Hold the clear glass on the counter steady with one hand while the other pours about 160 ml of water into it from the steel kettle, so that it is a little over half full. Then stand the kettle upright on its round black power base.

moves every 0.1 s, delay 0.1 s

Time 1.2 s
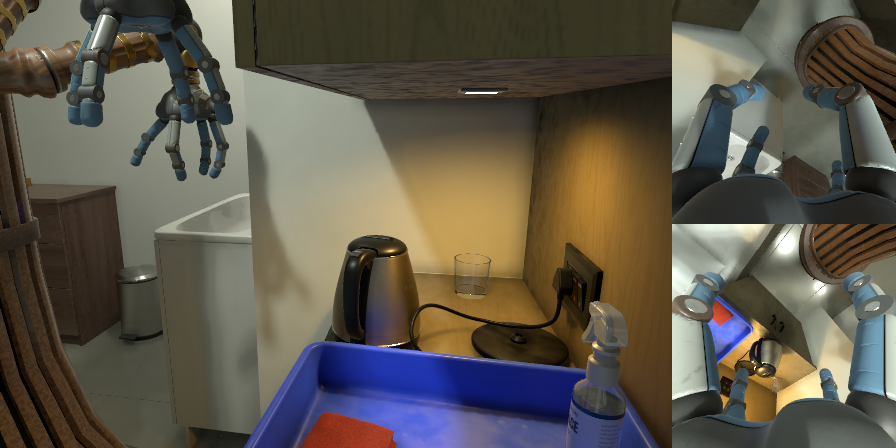C513 R437495409500600500519500598196t500390679i609500679m500609679r391500679e399416314 L420525508500600500481500402075t500548682i547500683m500453683r359500660e342480445

Li491500497m500518494
Lm500518493
L499500502m500517492
L498499503m500516491
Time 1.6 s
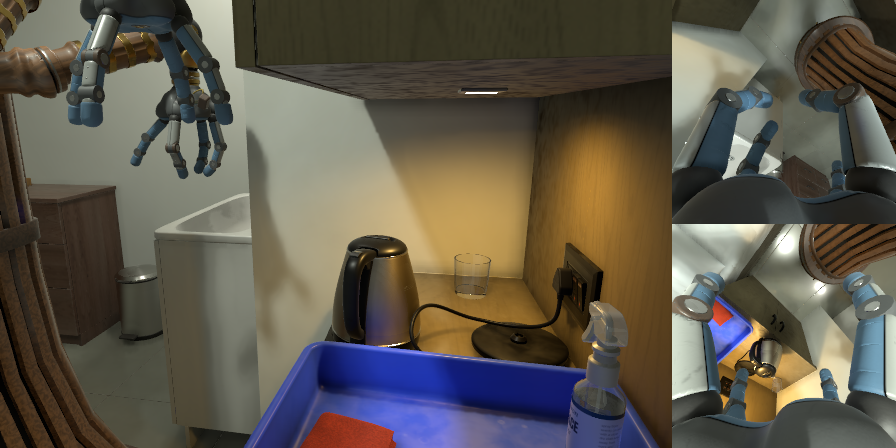C513 R437495409500600500519500598196t500390679i609500679m500609679r391500679e399416314 L420525508500600500481500402046t500542679i535500679m500476675r359500660e342480445

Lm500516490
Lm500515490
Lm500514489
Lm500514488
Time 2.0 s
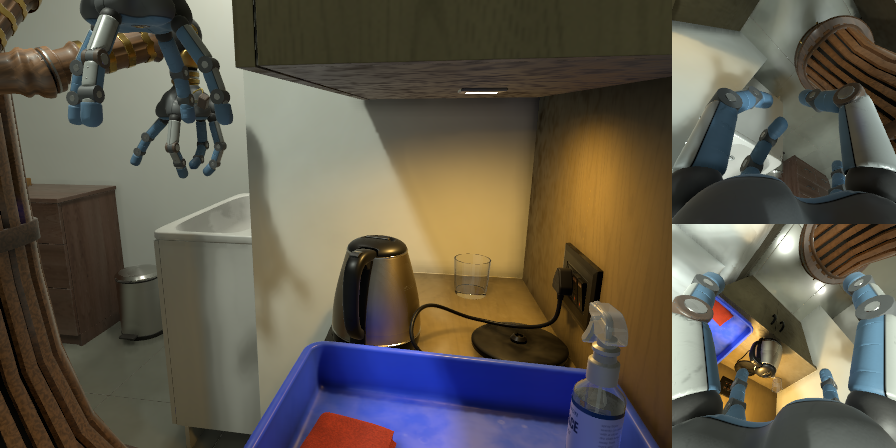C513 R437495409500600500519500598196t500390679i609500679m500609679r391500679e399416314 L420525509500600500481500402027t500542679i535500679m500496663r359500660e342480445

Rt500501499i498500499r502500499 Lm500513488
Rt500503500i480500505r520500505 Lm500512487
Rt500505501 Lm500511486
Rt500506501i480500504r520500504 Lm500510486
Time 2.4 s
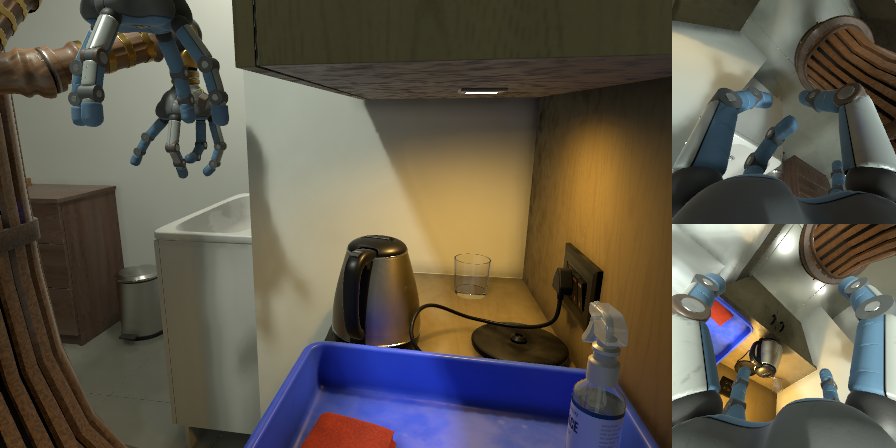C513 R437495409500600500519500598196t500392679i603500680m500609679r397500680e399416314 L420525509500600500481500402012t500542679i535500679m500510650r359500660e342480445

Rt500506501i480500503r520500503 Lm500509486
Rt500505501i480500502r520500502 Lm500508485
Rt500506501i480500501r520500501 Lm500507485
Rt500506500i481500500r520500500 Lm500505488
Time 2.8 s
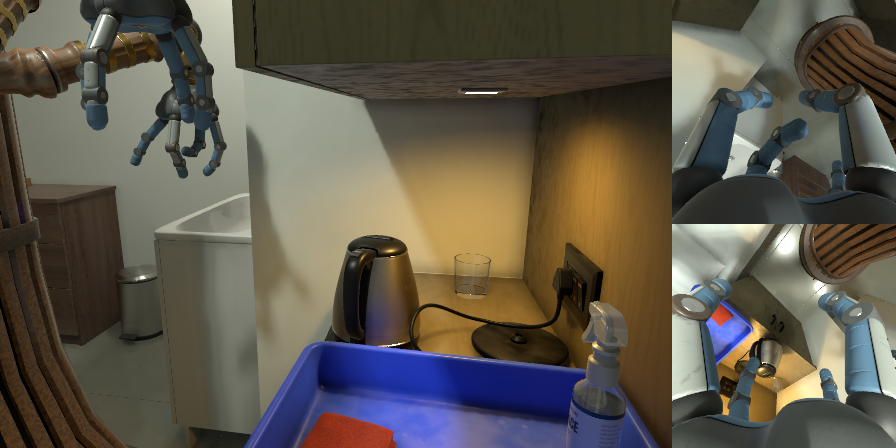C513 R437495409500600500519500598191t500400680i577500685m500609679r423500685e399416314 L420525509500600500481500402000t500542679i535500679m500522632r359500660e342480445

Rt500506500i483500500r520500499 Lm500502490
Rt500508499i484500499r519500497 Lm500500492
Rt500510499i485500499r519500496 Lt500497497m500499494
Rt500509499i485500499r516500496 Lt500497497m500500496
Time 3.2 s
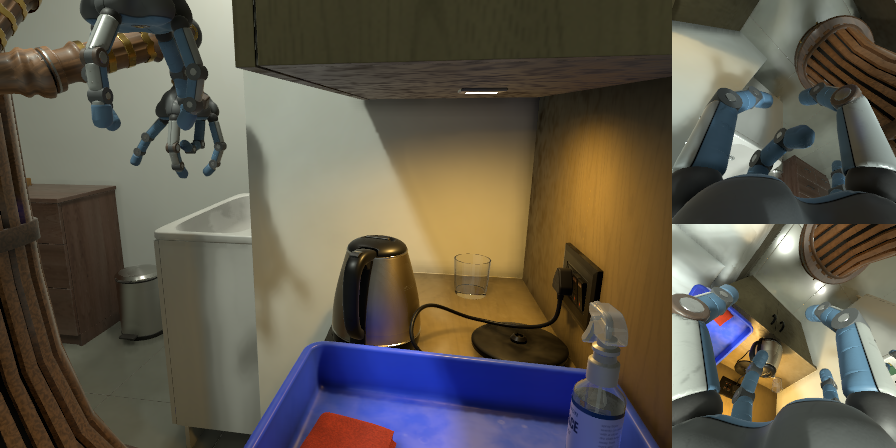C513 R437495409500600500519500598180t500410680i552500685m500609679r451500683e399416314 L420525509500600500481500402000t500542679i535500679m500526616r359500660e342480445

Ri486500498r512500496 Lt500497497m500500498
Ri486500498 Lt500497497
Ri486500497 Lt500497497
R498499503i486500497 Lt500496497
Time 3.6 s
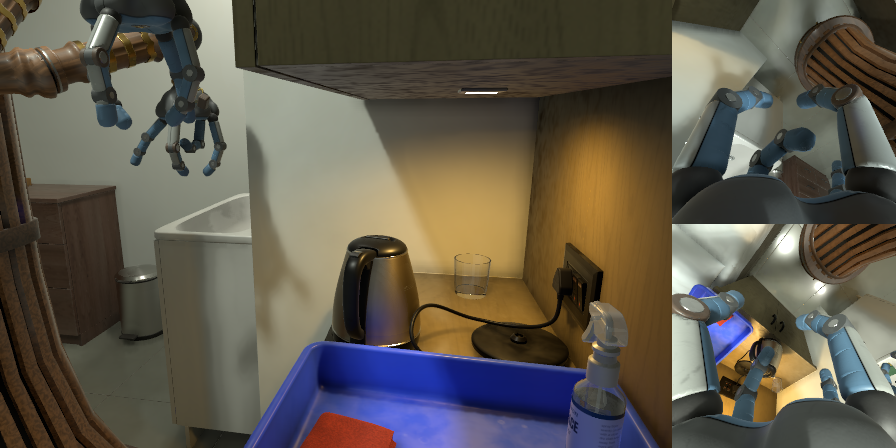C513 R437495409500600500519500598173t500417679i537500683m500609679r465500679e399416314 L420525509500600500481500402000t500538675i535500679m500526614r359500660e342480445

Ri487500497 Lt500496497
Lt500497497
R499499502i495500498
Lt500499498
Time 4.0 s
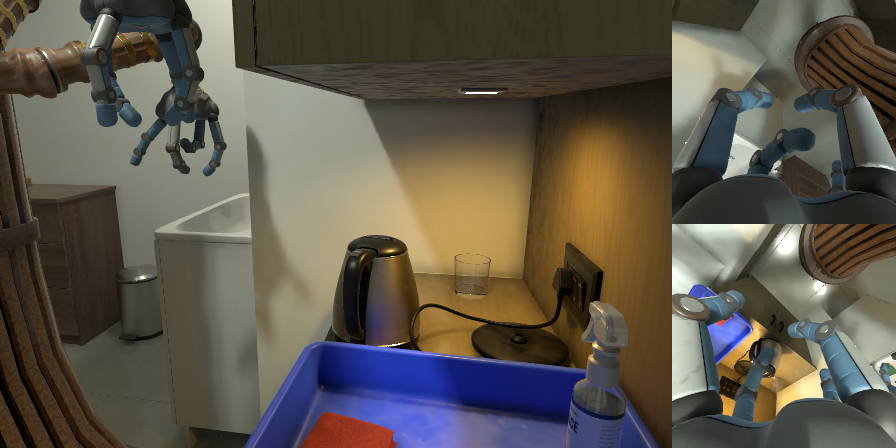C513 R437495410500600500519500598173t500417679i521500680m500609679r465500679e399416314 L420525509500600500481500402000t500532670i535500679m500526613r359500660e342480445

hold
R499500501 L499501501
R499503501e500504500 L499504501e501504500
R499507502e500508500 L499508501e501508500
R499510502e500512500 L499511501e502512500
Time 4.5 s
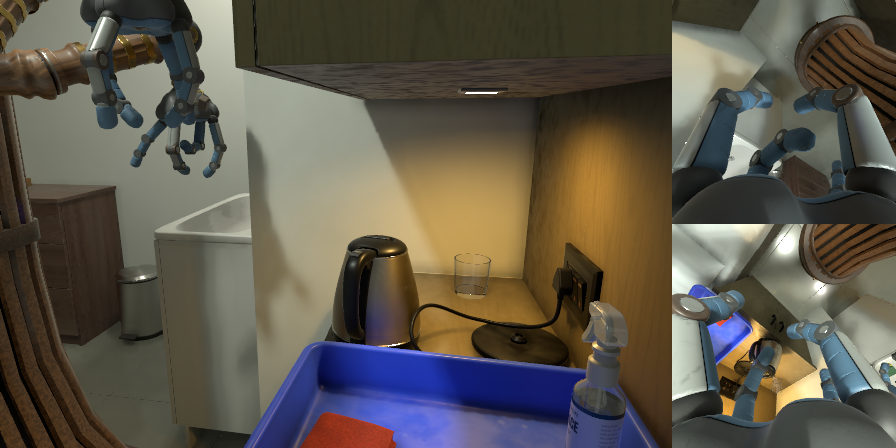C513 R437496410500600500519500598173t500417679i519500679m500609679r465500679e399417314 L420526508500600500480500402000t500532669i535500679m500526613r359500660e342480445

R499513501e500515500 L499514502e502516500
R499517501e500518500 L499517502e502519501
R499520502e500521500 L499520501e501520501
R499524502e500523500 L499524501e500520500
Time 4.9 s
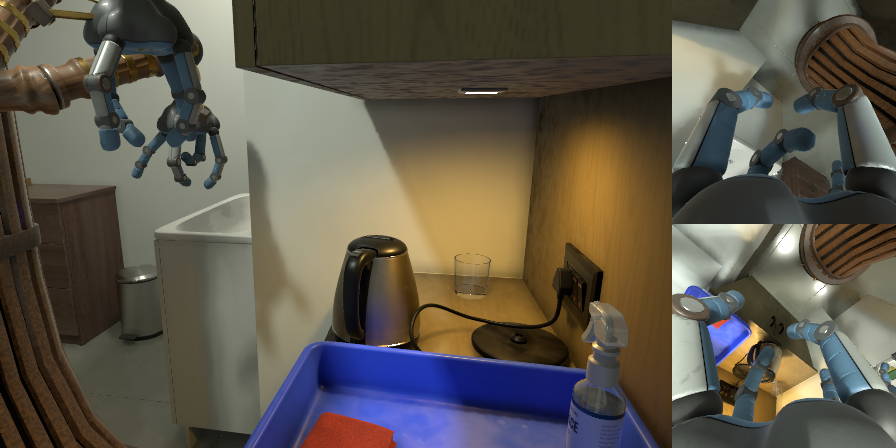C513 R437503410500600500519500598173t500417679i519500679m500609679r465500679e399423314 L420533509500600500481500402000t500532669i535500679m500526613r359500660e342487445

R499525501e499524500 L499526501e499521500
R499523501e499523500 L499523501e500521500
R499520502e500521500 L499520501e501521500
R499520502e500521500 L499521501e501521500
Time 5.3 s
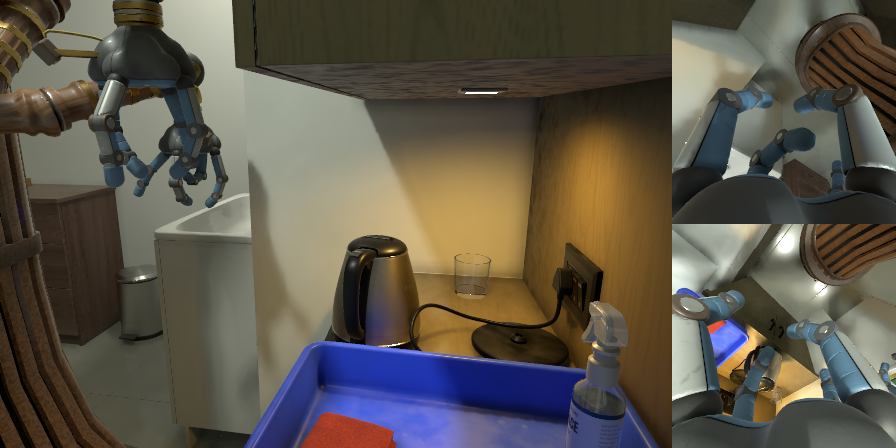C513 R437514410500600500520500598173t500417679i519500679m500609679r465500679e399433314 L420544509500600500481500402000t500532669i535500679m500526613r359500660e341496445

R499520501e499522500 L500521501e501522501
R499518501e499521500 L500519501e502521501
R499518501e500520500 L499519501e501520500
R499519502e500520500 L499519501e501520500
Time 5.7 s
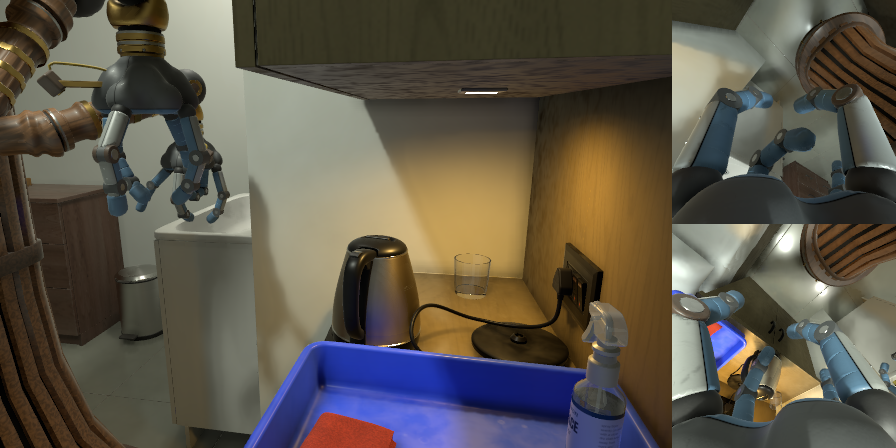C513 R437523410500600500519500598173t500417679i519500679m500609679r465500679e399443314 L420553509500600500481500402000t500532669i535500679m500526613r359500660e342505445

R499518502e500520500 L499519501e501520500
R499519501e500520500 L499520502e501520500
R499520501e500520500 L499520502e501520500
R499519501e500520500 L499519501e501520500
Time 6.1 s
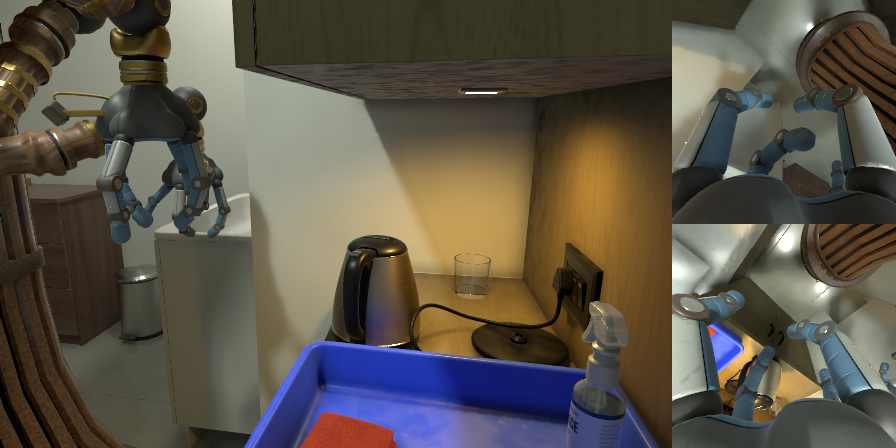C513 R437532410500600500519500598173t500417679i519500679m500609679r465500679e399452314 L420562509500600500481500402000t500532669i535500679m500526613r359500660e342514445

R499518501e500520500 L499518501e501520500
R499518501e500520500 L499519501e501520500
R499520502e500521500 L499521501e501520500
R499519502e500521500 L499520501e501521500
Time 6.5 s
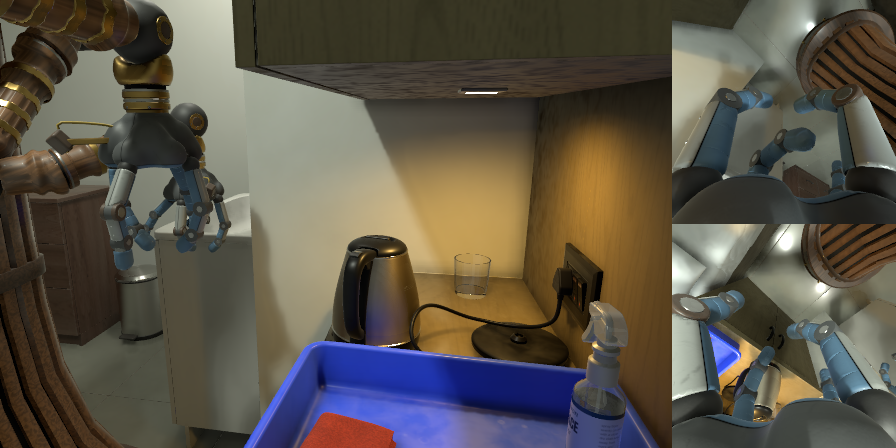C513 R437541410500600500519500598173t500417679i519500679m500609679r465500679e399460314 L420571509500600500481500402000t500532669i535500679m500526613r359500660e342523445

R499520501e500521500 L499520501e501521501
R499519501e500520500 L500520501e501521501
R499518501e500520500 L500519501e501520500
R499519501e500520500 L499519501e501520500
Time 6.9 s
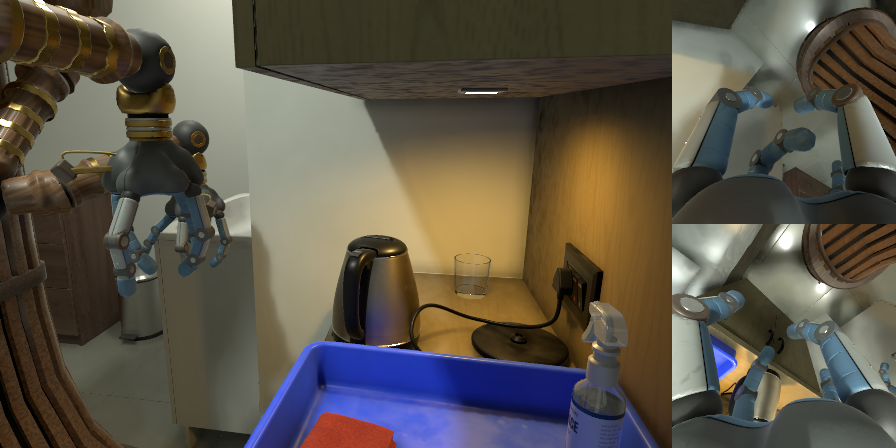C513 R437550410500600500520500598173t500417679i519500679m500609679r465500679e399469314 L420580509500600500480500402000t500532669i535500679m500526613r359500660e341532445

R499520501e500521500 L499520501e501520500
R499518501e500520500 L499519501e501520500
R500517501e500519500 L499518501e501520500
R499520501e500520500 L499520501e501520500
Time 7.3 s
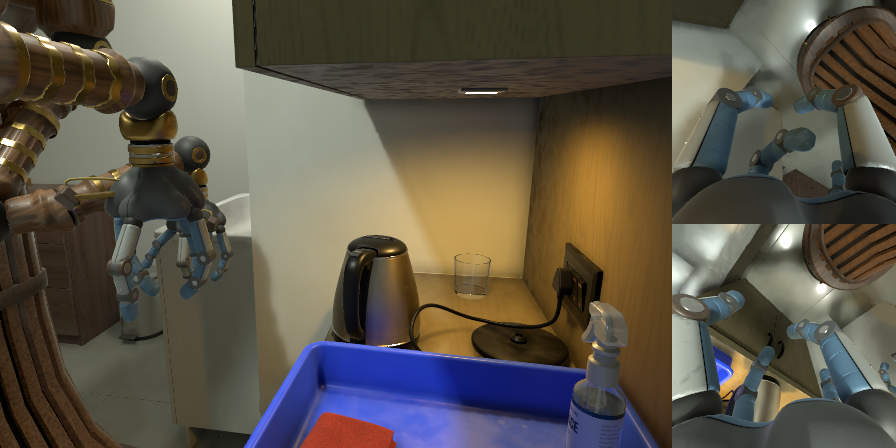C513 R437558410500600500519500598173t500417679i519500679m500609679r465500679e399478314 L420588509500600500481500402000t500532669i535500679m500526613r359500660e342541445

R499520502e500521500 L499520501e501521500
R499520502e500521500 L499520501e501521500
R499520501e500521500 L500521501e501521500
R499519501e499521500 L500520501e501521500
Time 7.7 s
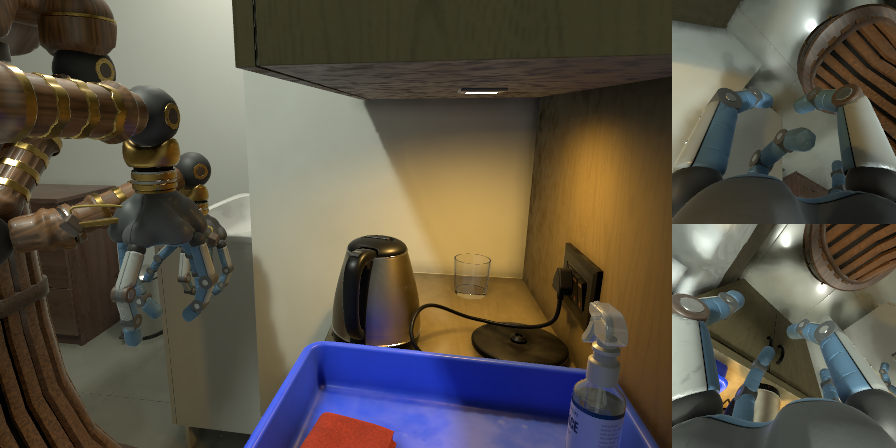C513 R437568410500600500519500598173t500417679i519500679m500609679r465500679e399487314 L420598509500600500480500402000t500532669i535500679m500526613r359500660e342550445

R499519501e500521500 L499520501e501521500
R499518501e500520500 L499519501e501521500
R500516501e500518500 L499516501e502521501
R500512501e500515500 L499512501e503519501
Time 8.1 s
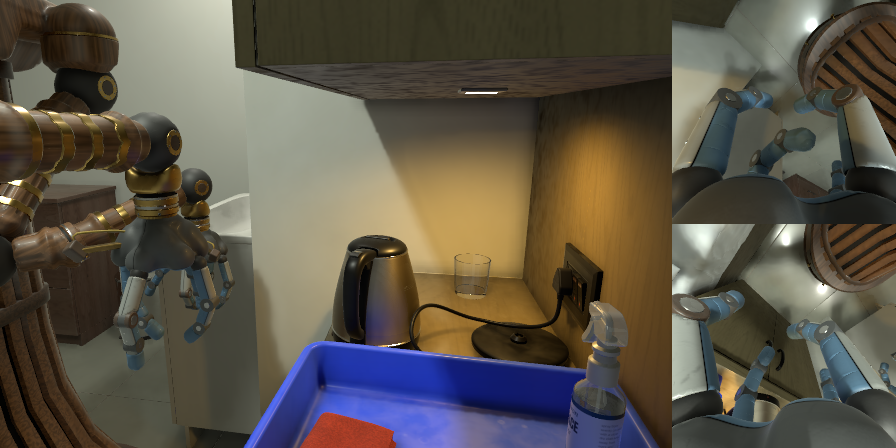C513 R437576410500600500519500598173t500417679i519500679m500609679r465500679e399496314 L420606509500600500480500402000t500532669i535500679m500526613r359500660e342559445

R499509501e500511500 L499509501e502513500
R499505501e500506500 L499506501e501506500
hold
R499500501
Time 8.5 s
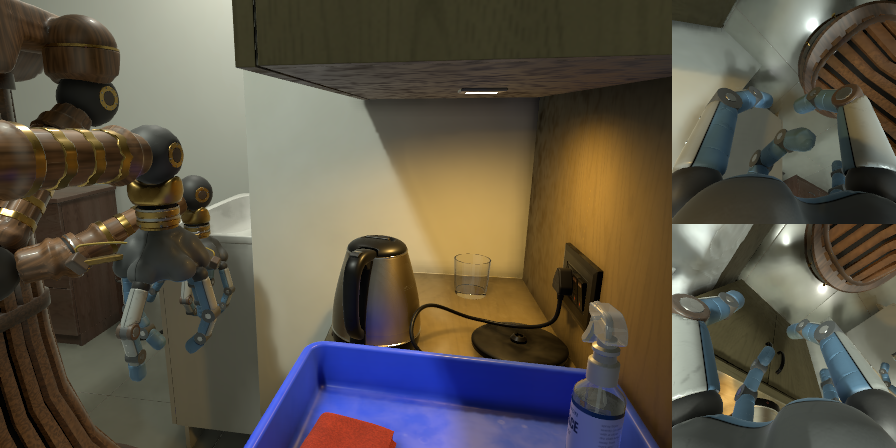C513 R437580410500600500519500598173t500417679i519500679m500609679r465500679e399501314 L420610509500600500481500402000t500532669i535500679m500526613r359500660e342565445

hold
hold
R504500501500503496500 L511499500499497496500
R510499502500506493500 L523498498499494492500
R516498505501508490500 L533496497499492489500
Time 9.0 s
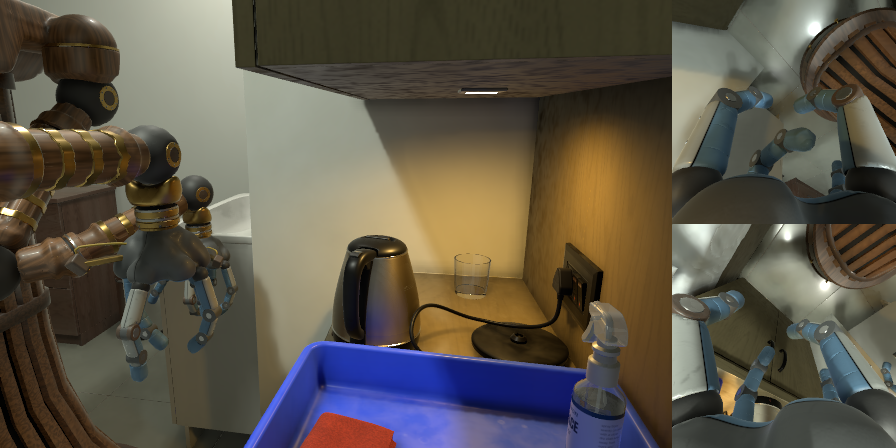C513 R437580410502600500521499598173t500417679i519500679m500609679r465500679e399501314 L422610508502600500482500402000t500532669i535500679m500526613r359500660e343565445

R520497508503510488500 L540495498499491486500
R520496511506512488500 L544493501500491484500
R519495513507512488500 L545491505502491484500e509496496
R519494515508511488500 L545488509504492483500e507498498
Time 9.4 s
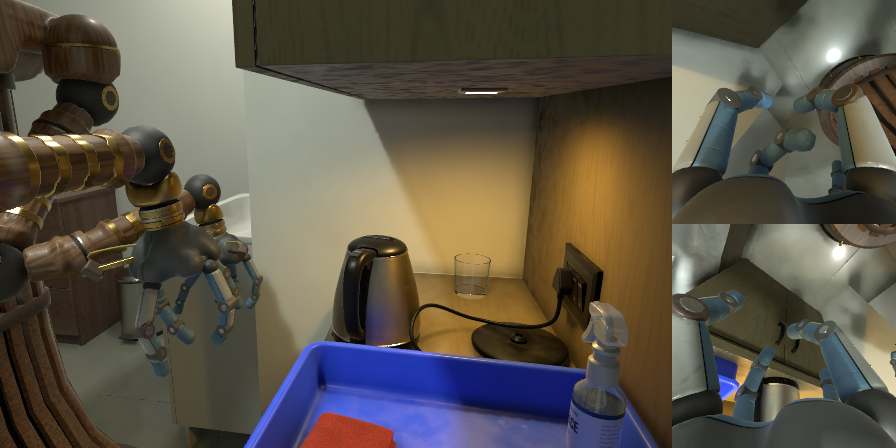C513 R448579414520598504537488592173t500417679i519500679m500609679r465500679e398505314 L442607507523597501497501400000t500532669i535500679m500526613r359500660e348563442

R518494515509511489500 L544486513505493482500
R517492515510512490500 L543483515506494482500
R517491515510511490500 L541480516507494483500
R516490515511511490500 L539478517508495483500
